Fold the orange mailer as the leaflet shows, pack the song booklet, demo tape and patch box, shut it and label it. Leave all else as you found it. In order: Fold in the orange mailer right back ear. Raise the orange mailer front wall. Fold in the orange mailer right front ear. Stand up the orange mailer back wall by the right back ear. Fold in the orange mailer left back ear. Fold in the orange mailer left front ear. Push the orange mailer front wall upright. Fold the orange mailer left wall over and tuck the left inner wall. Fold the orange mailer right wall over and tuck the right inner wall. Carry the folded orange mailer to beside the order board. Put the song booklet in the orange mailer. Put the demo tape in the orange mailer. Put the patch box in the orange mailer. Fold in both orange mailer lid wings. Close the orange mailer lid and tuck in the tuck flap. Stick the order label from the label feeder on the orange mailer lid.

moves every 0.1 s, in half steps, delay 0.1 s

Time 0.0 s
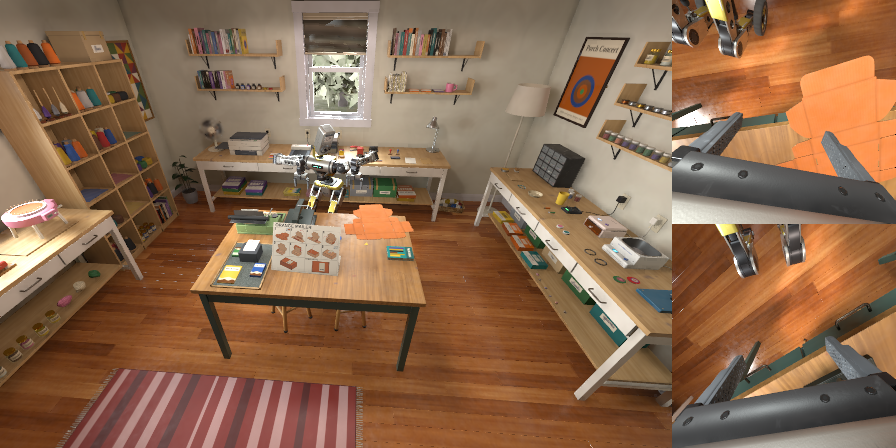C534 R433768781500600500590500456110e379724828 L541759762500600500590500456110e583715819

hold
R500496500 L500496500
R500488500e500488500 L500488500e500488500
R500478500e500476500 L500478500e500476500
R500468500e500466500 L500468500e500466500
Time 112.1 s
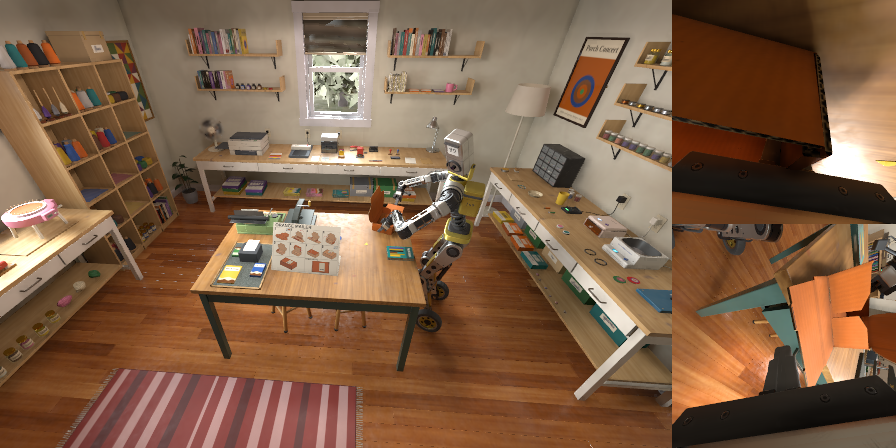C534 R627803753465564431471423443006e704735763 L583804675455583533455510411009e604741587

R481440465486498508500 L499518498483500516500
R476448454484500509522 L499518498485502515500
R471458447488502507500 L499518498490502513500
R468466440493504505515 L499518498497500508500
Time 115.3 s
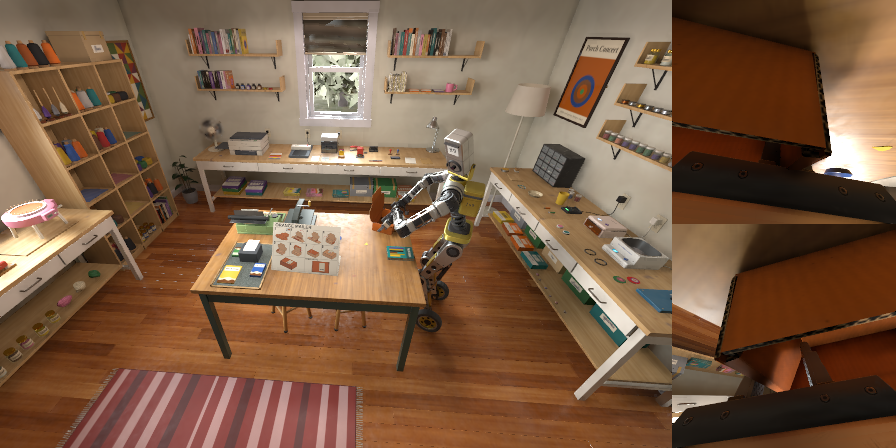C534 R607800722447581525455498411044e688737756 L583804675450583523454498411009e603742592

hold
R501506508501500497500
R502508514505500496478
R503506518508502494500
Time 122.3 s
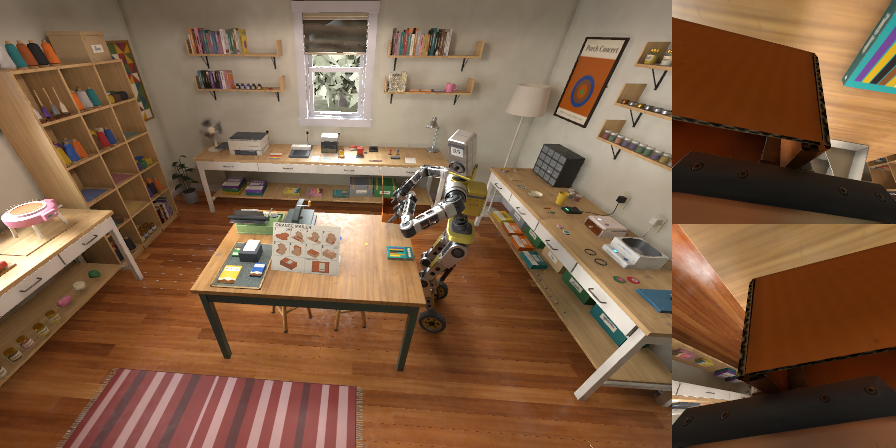C534 R604770708444582509486501401009e680722761 L596770653445583508485499401009e607734581

B491500546
L503500501497500499500 B490500550
B490500554
B489499558
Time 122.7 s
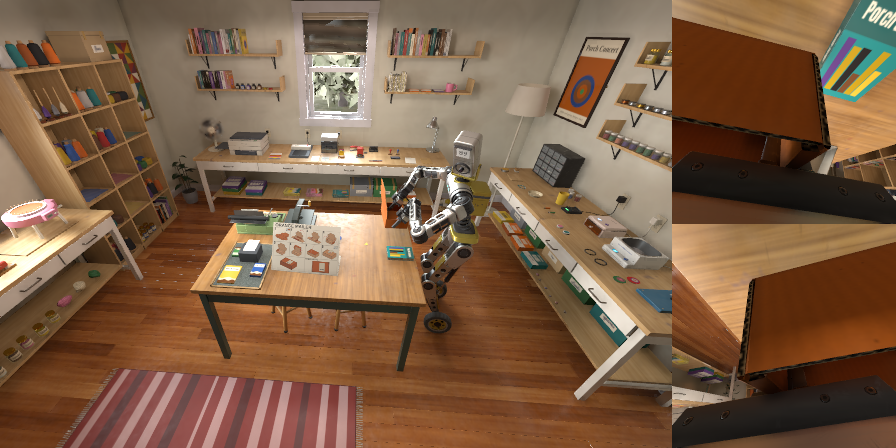C534 R600770692443582501500502400009e668722756 L600770636444583499499499400009e620734567

B488499562
B487499565
B486499568
B486499571
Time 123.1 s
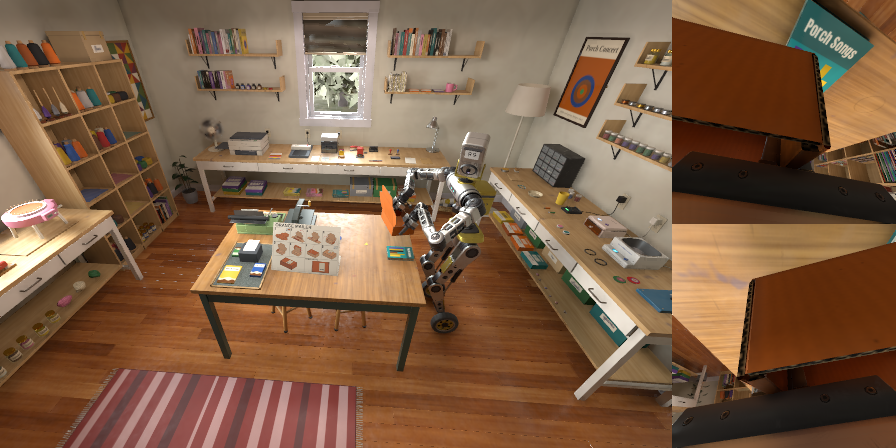C534 R597770670444582490519502402009e652722746 L608769615445583489518499402009e640734551

L501500502 B486499574
B486499576
R500500496 B485499578
R501500497 L501502502 B484499580
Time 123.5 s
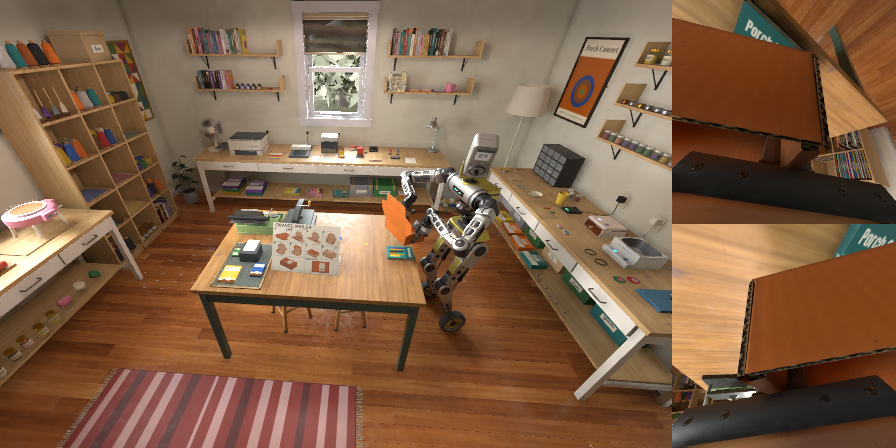C534 R600770643447582478541501409009e636722730 L622769592449583477540499408009e668734538

B484499582
B484499584
B483499585
B483499586
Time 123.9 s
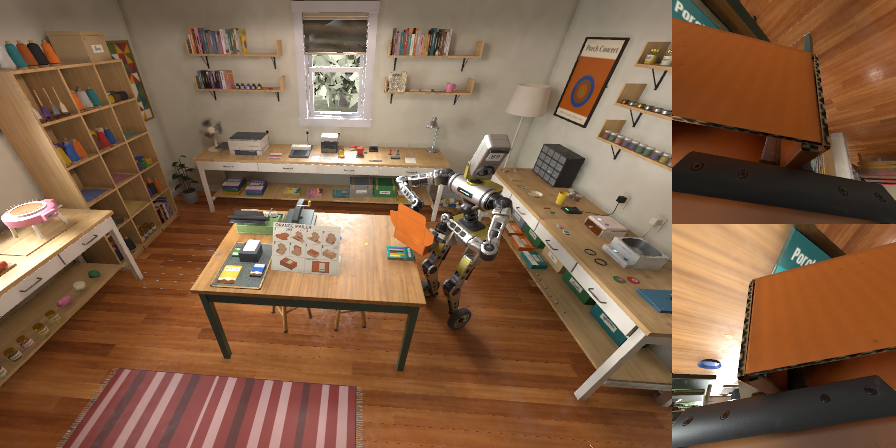C534 R609770615454582466562502421009e623722709 L644770571456583465561499421009e701734530

B483499586
L499500503 B483498587
B483498587
B483499587
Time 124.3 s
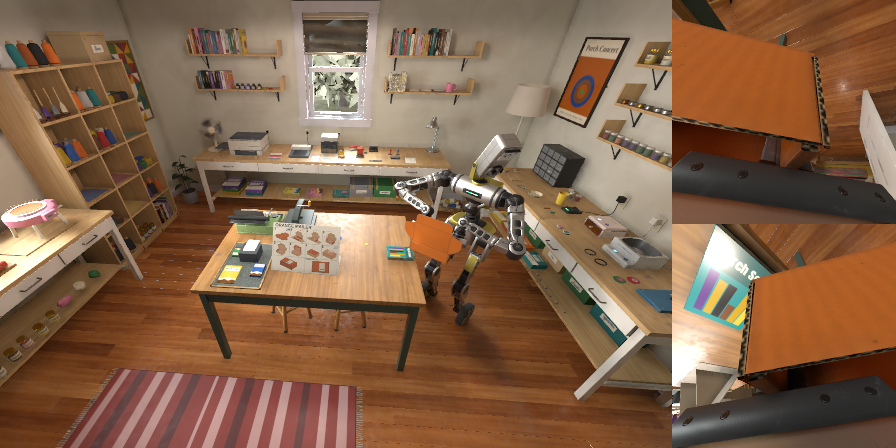C534 R627770590465582455580502440009e616722684 L671770556467583455580499440009e737734531

R501500497 B483499587
B483499586
B484498585
B484498583
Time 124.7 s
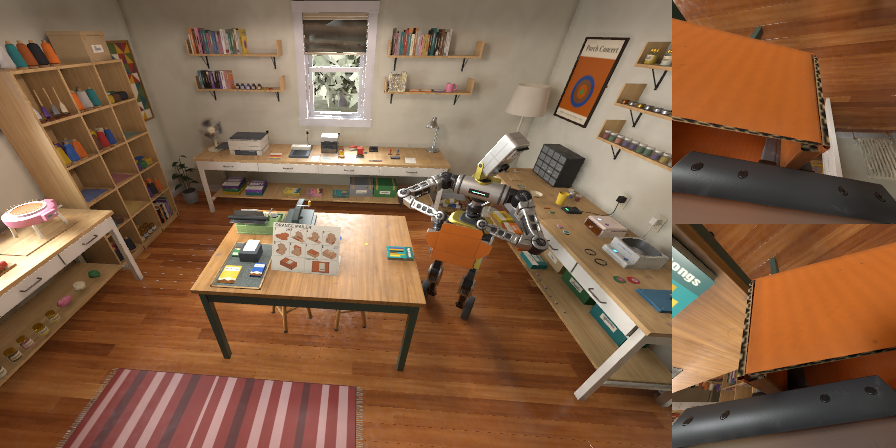C534 R650770570478582447593501463009e615722657 L702770549480583448593499462009e772734542

B484499582
B484499580
B485499578
R500500500 B485499576
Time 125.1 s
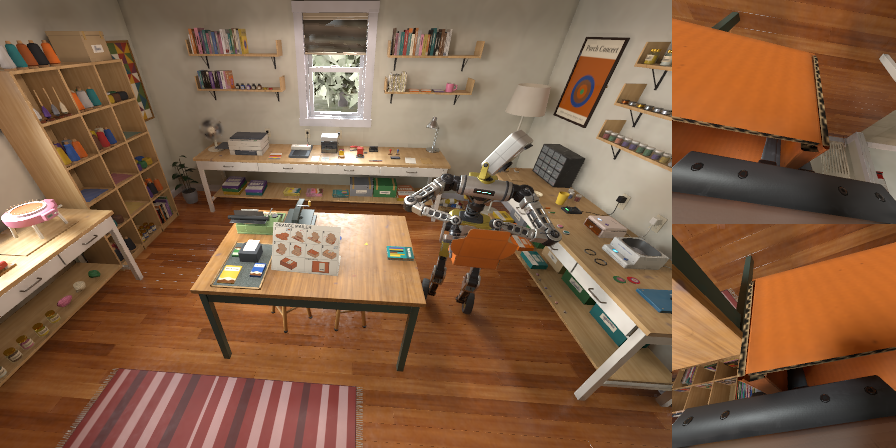C534 R676770557491582444599502487009e621722633 L731770549493583444599499486009e801734560

B486499574
B486499571
B487499568
B487499564
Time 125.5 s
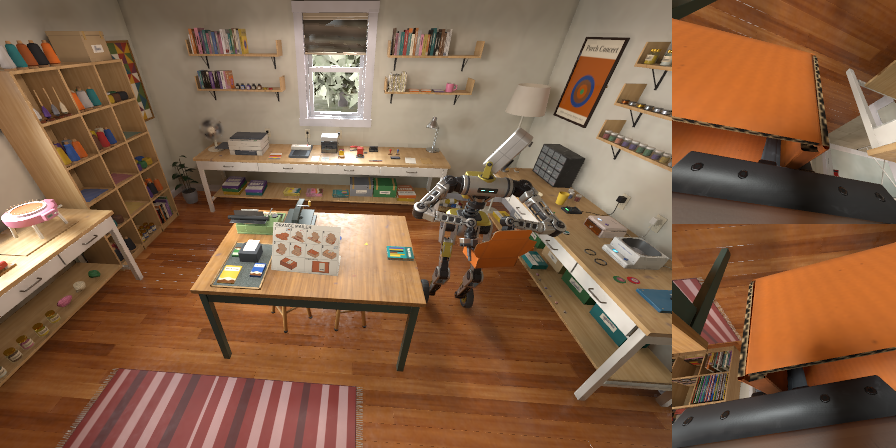C534 R701770551504582443600501509009e631722613 L757770556506583444600499508009e823734582

B488500561
B489500558
B490499554
R500500500 B490499550
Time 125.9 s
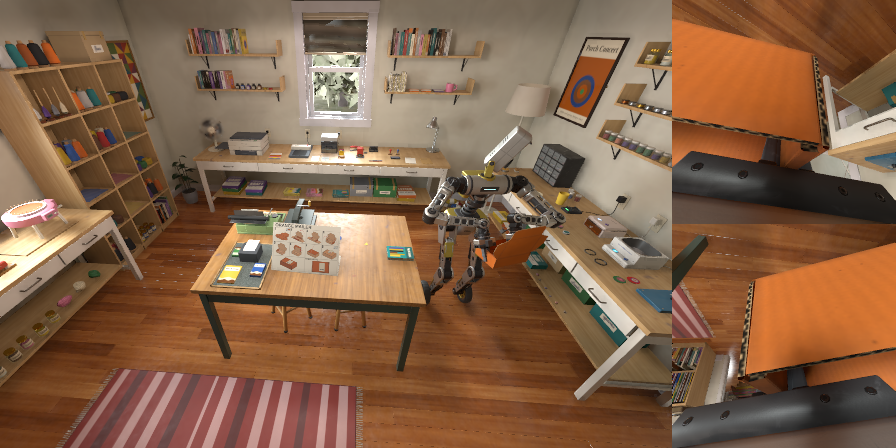C534 R725770551515582445596502529009e645722596 L778770567517583447596499528009e839734609

B491500545
B492500541
B493500537
L496500500 B494500533
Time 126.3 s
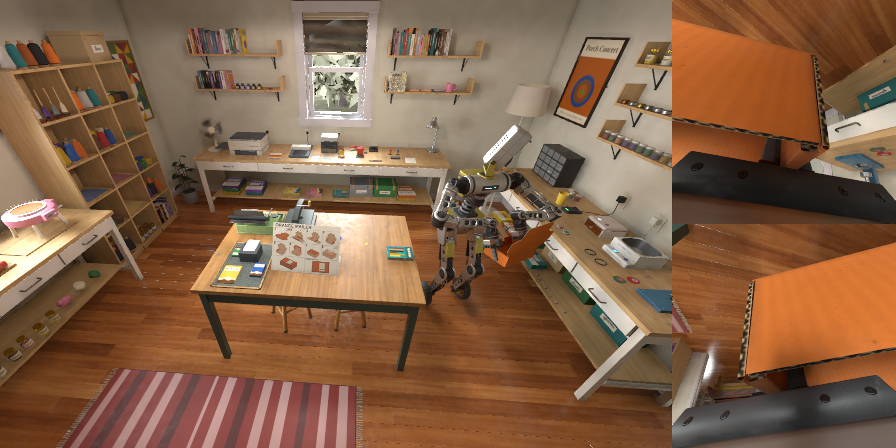C534 R738770553521582447592501540009e653722589 L789770575523583449592499539009e845734622

R500500500 L496500500 B495500528
R500500500 B495500523
B496500519
B497500514
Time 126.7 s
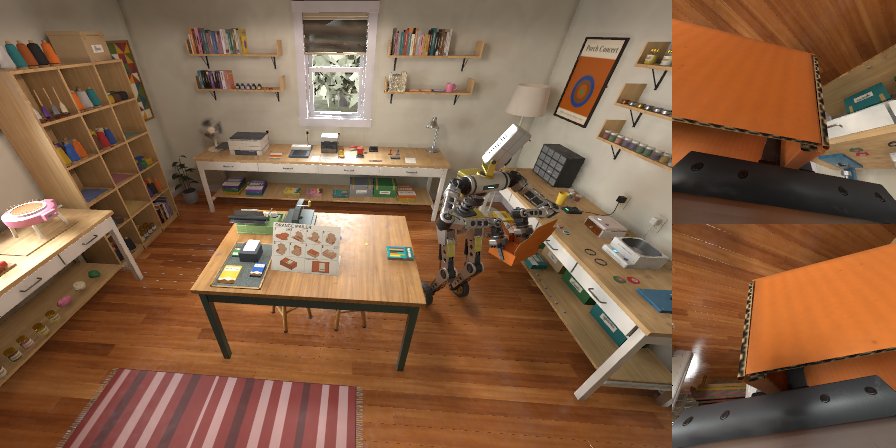C534 R747770555526582449588501547009e660722584 L796770581527583451589499546009e848734633

R500500500 B498500509
hold
hold
hold
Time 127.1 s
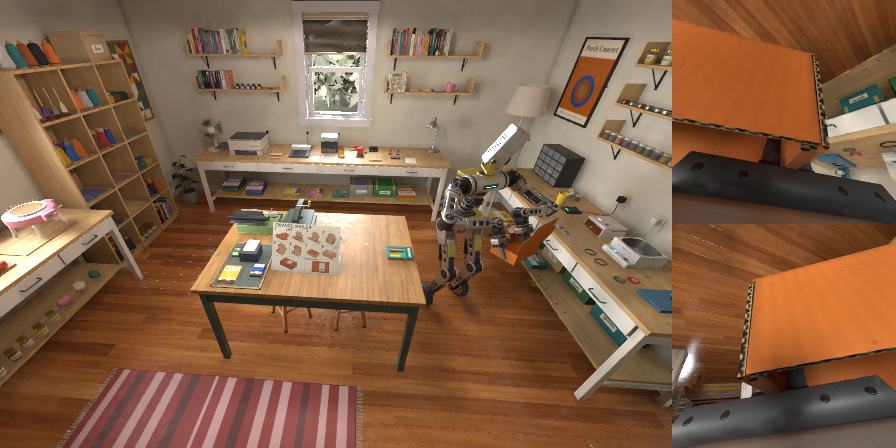C534 R749770556527582450587501549009e662722583 L798769583528583451588499548009e849734637

L497502499
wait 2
R500500500500500500500 L500500500500500500500 B501500500
B504500498
B509500494
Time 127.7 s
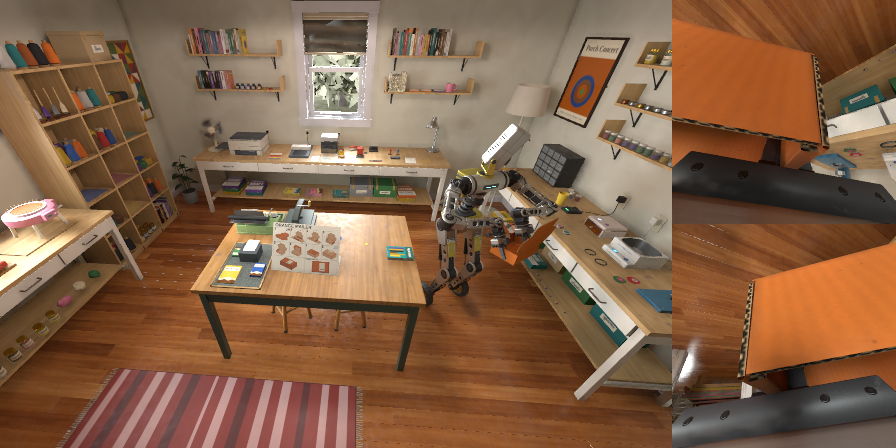C534 R749769555527582450587501549009e662722583 L798770583528583451588499548009e849734637

B515500491
B520500488
B526500485
B531499482
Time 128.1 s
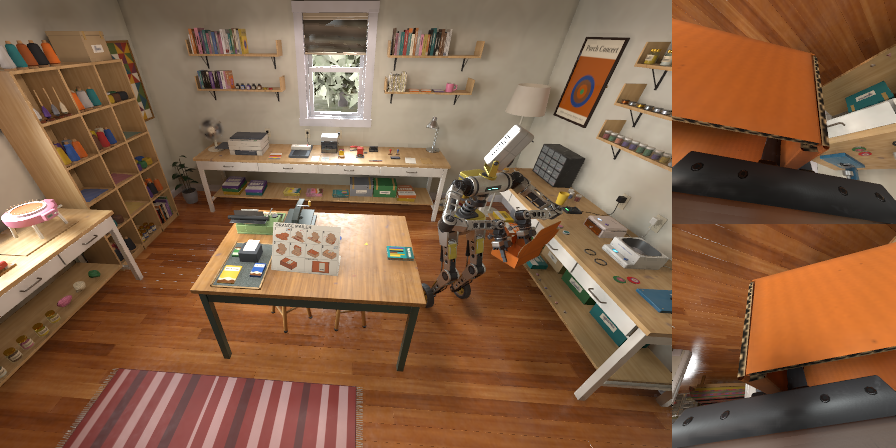C534 R747770549525582449589501546009e661722579 L797770574526583450589499545009e850734629

B536499479
L499500498 B540499476
B545499473
B549499471
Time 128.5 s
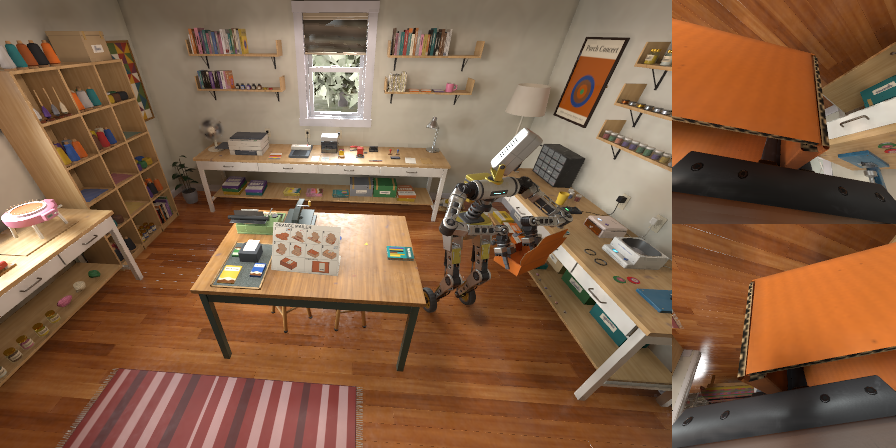C534 R743770533522582447592501540009e660722570 L795770555523583449592499539009e850734608

B553499469
B556498467
R498500501 B560498464
B563498462
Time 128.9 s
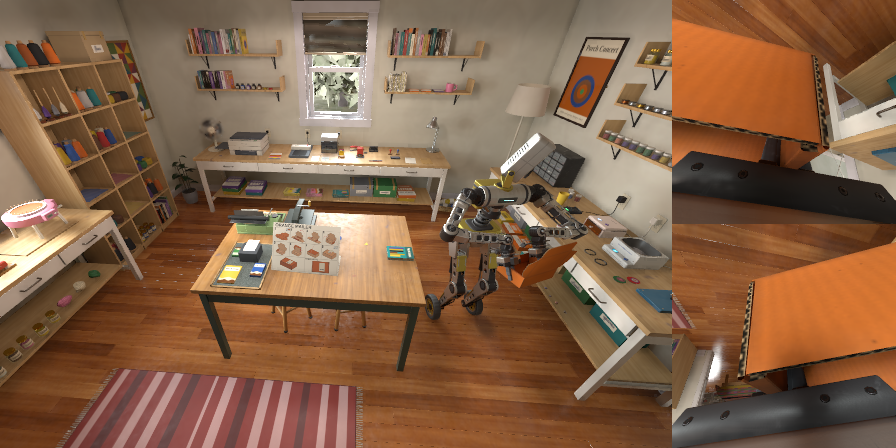C534 R735770511517582445595501531009e656722556 L789770528518583447595499530009e849734576

B566498461
B569497460
B571497458
B572497457
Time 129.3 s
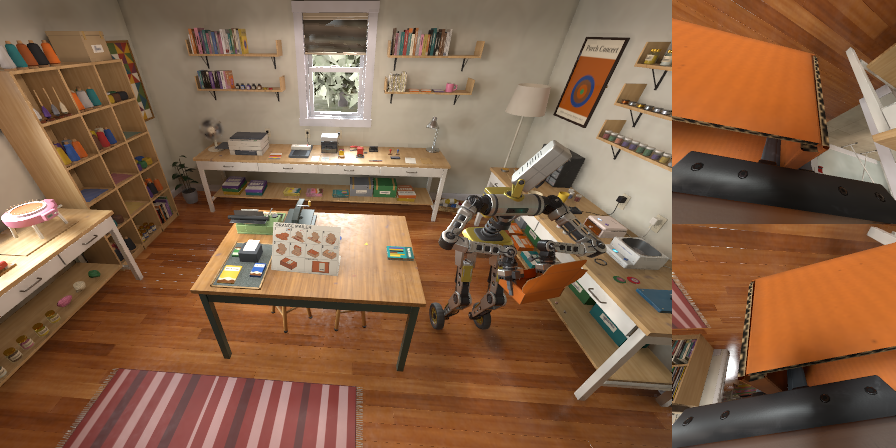C534 R722770484510582444598501519009e649722539 L777770495511583445598499518009e844734536

L500500500 B573497457
B574497456
B574497456
B574497456
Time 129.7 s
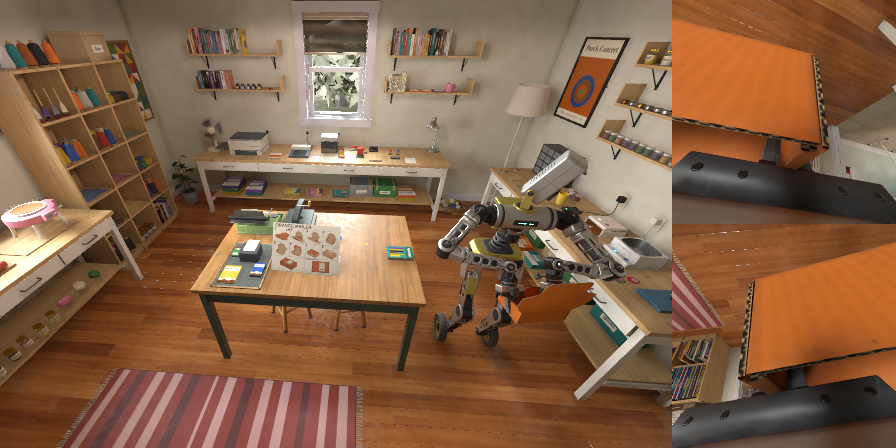C534 R704770457502582443600501506009e639722522 L760770461504583444600499505009e832734493

B574497456
B573497456
B572497457
B571497459
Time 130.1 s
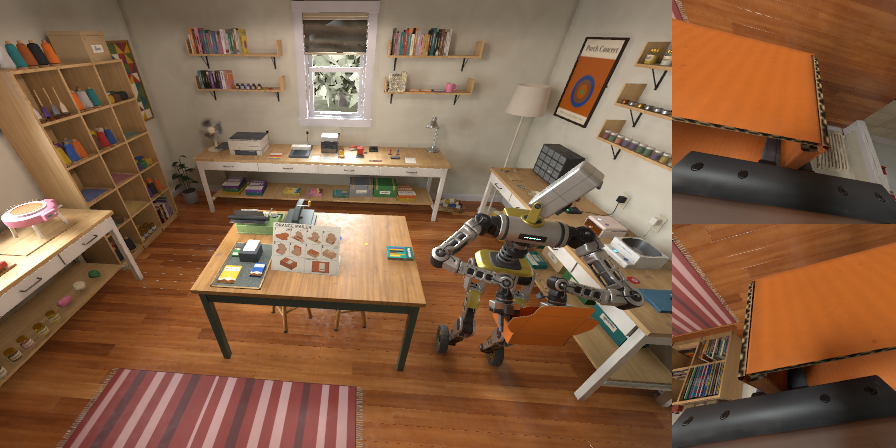C534 R683770433495582443600501492009e627722505 L739770429496583444600499492009e814734451

B569498460
B566498461
B563498462
B560498464
